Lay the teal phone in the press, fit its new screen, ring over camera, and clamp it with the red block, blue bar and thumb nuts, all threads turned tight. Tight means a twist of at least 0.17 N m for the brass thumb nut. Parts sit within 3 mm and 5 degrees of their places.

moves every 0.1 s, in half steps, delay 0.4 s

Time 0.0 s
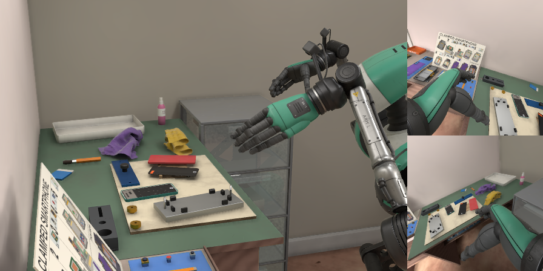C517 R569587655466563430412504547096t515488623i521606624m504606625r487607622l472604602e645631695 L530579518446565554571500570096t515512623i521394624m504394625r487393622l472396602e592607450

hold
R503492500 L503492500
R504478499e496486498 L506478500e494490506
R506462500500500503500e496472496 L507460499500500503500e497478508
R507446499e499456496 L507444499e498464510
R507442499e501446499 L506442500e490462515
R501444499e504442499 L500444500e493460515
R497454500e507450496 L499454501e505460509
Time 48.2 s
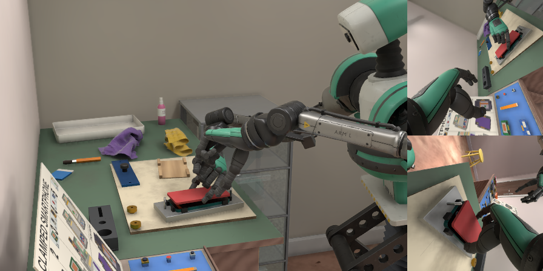C517 R498636567445580475540499408045t515506625i515587626m506545563r490542556l478542551e571616655 L505596493449586496546524414066t515494624i524413625m507413625r490460566l478461559e609566429

R500510500
hold
R500504500
hold
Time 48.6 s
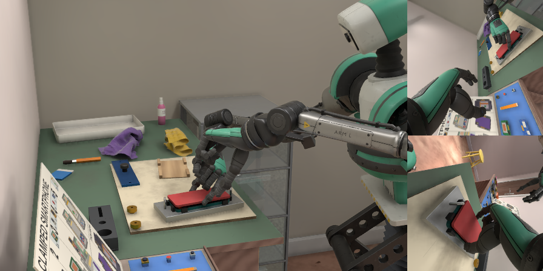C517 R498638568446580476540499408045t515506625i515587626m506545563r490542556l478542551e571616655 L505596493449586496546524414066t515494624i524413625m507413625r490460566l478461559e609566429

hold
hold
Rt501506500i500495500
Rt501500500i501500500
Rt500499500i500501500
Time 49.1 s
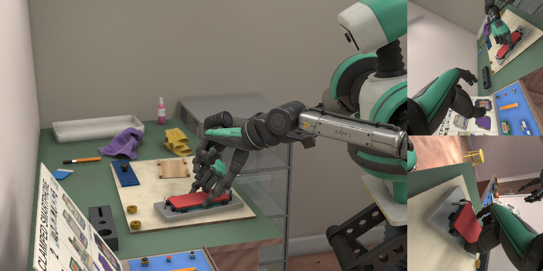C517 R498639567446580476540499408045t515506625i515587626m506545563r490542556l478542551e571617655 L505596493449586496546524414066t515494624i524413625m507413625r490460566l478461559e609566429

Rt500498500i500501500
Rt500498500i500502500
Rt500497500i500503500
Ri500503500
Rt500497500i500503500m500499505r500498503l500499503
Rm500500506r500498506
Ri500502500m500500506r500499505
R500492500m500500506r500500503l501498503
R500482500t501499500m500499505r500500502l501498503
R493468510500506500500r500500502l501499503
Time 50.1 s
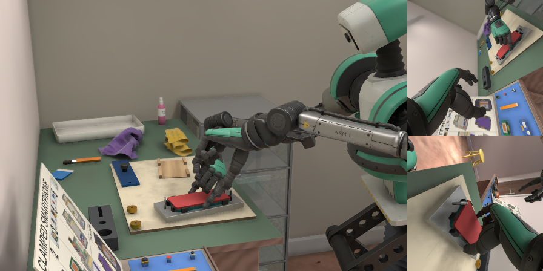C517 R498639568446580476540499408052t514501625i515593626m506544566r490541558l478541553e571617655 L505596493449586496546524414066t515494624i524413625m507413625r490460566l478461559e609566429

R478460524500518500500t500499500m500500502r500500502
R459464542500534500500t500504500i500495500r500500503l500500503
R444476557501548501500t500510500i500490500l500500502
R432488568501556501500t500510500i500489500
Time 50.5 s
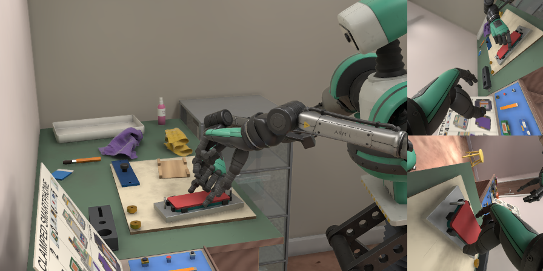C517 R497636568445580477539499408054t515500625i515594626m506543573r490540563l479539557e571616655 L505596493449586496546524414066t515494624i524413625m507413625r490460566l478461559e609566429

R426494573501560501500t500510500i500489500
R426498573500562500500t500499500i500499500
R425498575500562500500t500505500i500495500m500500499r500500499l500500499
R423498573501560501500t500502500i500497500m500499500r500500501l500501500
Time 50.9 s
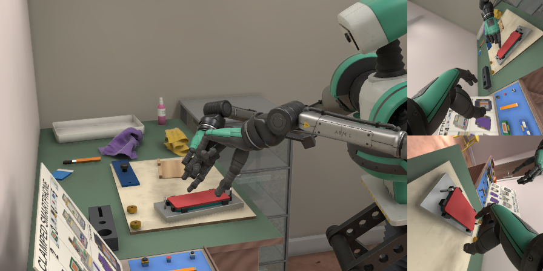C517 R487631579441580494510500400041t515508625i515585626m506544574r490540566l479539559e571613658 L505596493449586496546524414066t515494624i524413625m507413625r490460566l478461559e609566429

R423498573501562501500m500500501
R423500573501562501500t500503500m500500501r500500501l500500501
R422498575501562501500i500496499m500500499r500500499
R422500575503562503500t500501500i500500499m500500499r500500499
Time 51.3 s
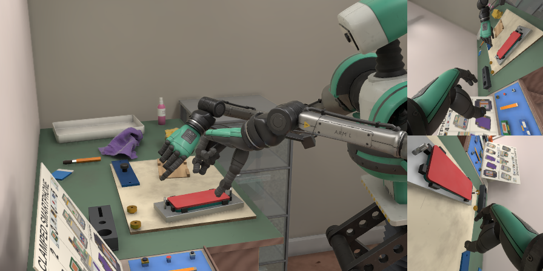C517 R472631596444581519468500405033t515513625i515579626m506544574r490540566l479539559e569612657 L505596493449586496546524414066t515494624i524413625m507413625r490460566l478461559e609566429

R422498575503562503500t500501500i500501500
R422500575503560500500m500500501e452474449
R422502572503560500500
R435508562501550501500
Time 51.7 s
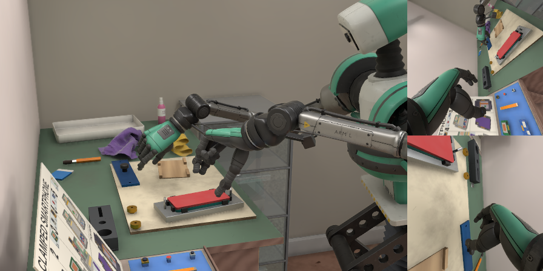C517 R457631612457581541431500428029t515515625i515575625m506543574r490540566l478539560e563611651 L505596493449586496546524414066t515494624i524413625m507413625r490460566l478461559e609566429

R454514544501536501500
R473514526501522501500
hold
R499502501
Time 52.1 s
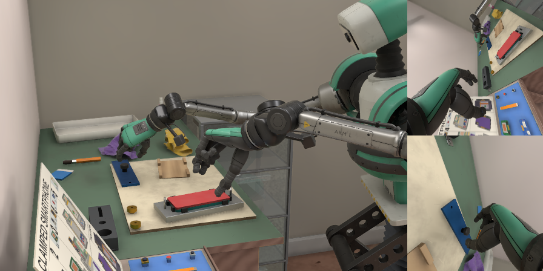C517 R443632627478581555408501461030t515515625i515578625m506543575r490540566l478539560e553605639 L505596493449586496546524414066t515494624i524413625m507413625r490460566l478461559e609566429

hold
hold
R503510500
R506520500
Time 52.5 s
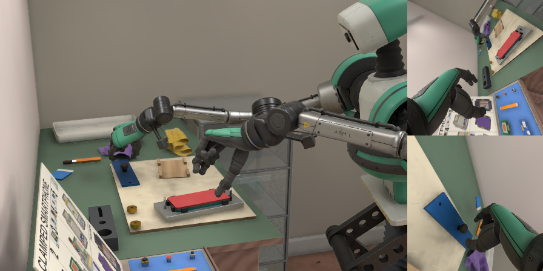C517 R440633630483580557405501470030t515515625i515578625m506543575r490540566l478539560e550603635 L505596493449586496546524414066t515494624i524413625m507413625r490460566l478461559e609566429

R506528500
R503526500
R500522500
R500516500
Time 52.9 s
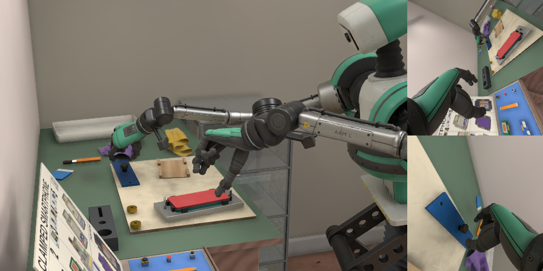C517 R440635630483580557405501470030t515515625i515578625m506543575r490540566l478539560e551605636 L505596493449586496546524414066t515494624i524413625m507413625r490460566l478461559e609566429

hold
hold
R500498500
Rt500506500i500494500
